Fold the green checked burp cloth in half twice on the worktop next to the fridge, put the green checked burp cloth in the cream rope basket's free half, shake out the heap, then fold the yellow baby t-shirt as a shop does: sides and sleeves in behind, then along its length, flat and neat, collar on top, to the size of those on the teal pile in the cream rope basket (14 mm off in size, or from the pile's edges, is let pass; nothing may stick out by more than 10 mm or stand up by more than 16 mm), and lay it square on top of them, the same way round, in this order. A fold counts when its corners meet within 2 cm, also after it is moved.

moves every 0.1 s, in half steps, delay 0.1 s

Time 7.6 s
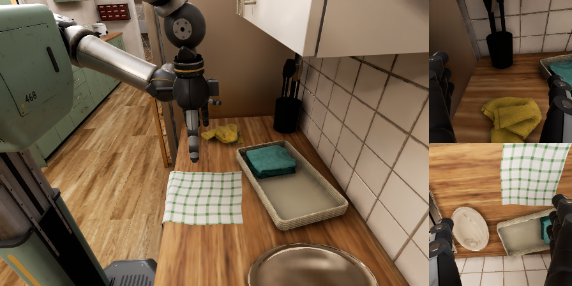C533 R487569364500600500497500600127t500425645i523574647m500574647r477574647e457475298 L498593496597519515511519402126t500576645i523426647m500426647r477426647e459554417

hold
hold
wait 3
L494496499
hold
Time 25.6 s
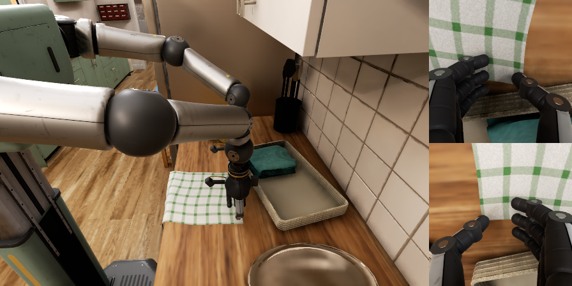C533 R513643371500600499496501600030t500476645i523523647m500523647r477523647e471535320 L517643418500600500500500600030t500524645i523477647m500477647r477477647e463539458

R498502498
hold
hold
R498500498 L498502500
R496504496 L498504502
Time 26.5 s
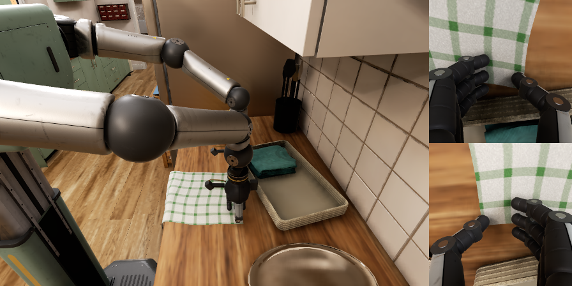C533 R512646370500600500498500600030t500476645i523523647m500523647r477523647e471537320 L517645419500600500498500600030t500524645i523477647m500477646r477477647e463540457

R500504500
R498504500 L496504502t500502500
R498504500
Lt500503501
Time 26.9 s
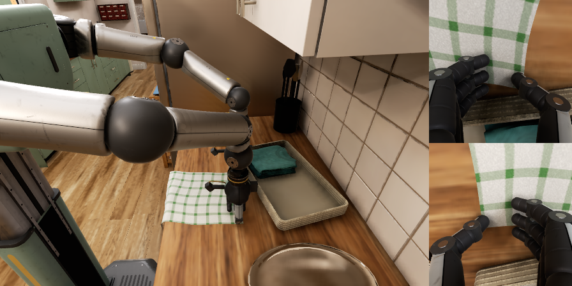C533 R512647370500600500498500600030t500476645i523523647m500523647r477523647e471538321 L517645419500600500498500600029t500524644i523477646m500477646r477477646e463540457

hold
Rt500499500 Lm500500501
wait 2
Rt500500501 Lt500498500i500502500m500503500r500502500
Rt500507498i500496499m500496499r500496499 L496504500t500493498i500504499m500504499r500504499
R498502500t500514496i500492498m500493498r500492498 Lt500485495i500508498m500508498r500508498
R498502502t500519493i500490497m500490497r500490497 L498504498t500480493i500510497m500511497r500510497
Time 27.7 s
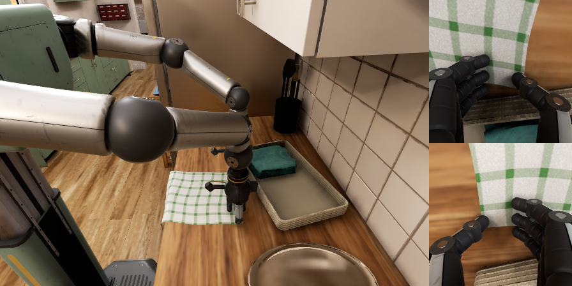C533 R512647370500600500498500600029t500476645i523522647m500522647r477522647e471538321 L517645419500600500498500600028t500523644i523478646m500478647r477478646e463540457

R496502502t500523490i500487496m500486496r500487496 L498502498t500476489i500513496m500515496r500513496
Rt500517493i500490497m500487497r500490497 L496502498t500483492
R496500500t500488506i500505503m500504503r500505503 Lt500493498i500506499m500508499r500506499
R496498498t500483508 L496496500t500500503i500502501m500504500r500502501
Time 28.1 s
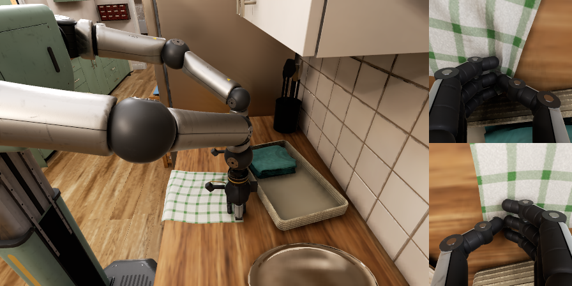C533 R513648371500600500498500600000t500497637i523509643m500511643r477509643e471538321 L517646418500600500498500600000t500502636i523490643m500489643r477491643e463540457

Rm500509503 Lt500500502i500502501r500501501
Ri500506502m500508503 Lt500498501i500503501m500506499r500502501
Ri500505501m500507502r500504501 Lt500496499i500504499m500507498r500503500
R498502500t500496501i500505501 Li500504499r500503500
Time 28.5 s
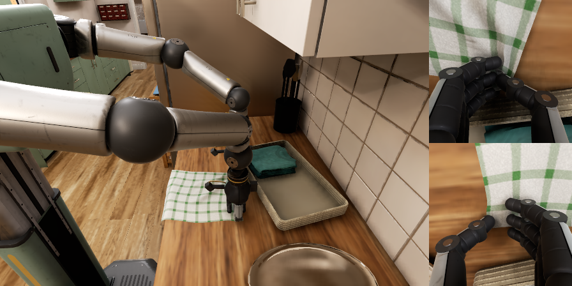C533 R512648370500600500498500600015t500483644i523516646m500516646r477516646e471538321 L517646419500600500498500600000t500502639i523493644m500490645r477494644e463540457

Ri500505501m500507502r500504501 Lt500498500i500502500m500506499
Rt500495502m500507502 Lt500501502i500500501m500505499r500499501
R496500500i500504501m500507502 Lt500503503i500498502m500503500r500497502
R496496500t500495502 Lt500504503
R496490500t500493502i500504501m500508502r500503500 Lt500504503m500502500
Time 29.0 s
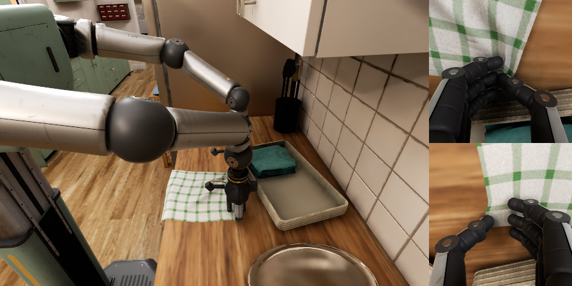C533 R512647371500600500498500600019t500482644i523519647m500518646r477519647e471538321 L517645418500600500499500600000t500503641i523494645m500490646r477495644e463540457

R494488503t500489501i500504500m500510501r500504500 Lt500504502r500498501
R494488505t500490499i500506499m500507499r500507499 Lt500504502i500499501
R494494505t500494499m500504499
R495498507i500504500m500500499r500505500
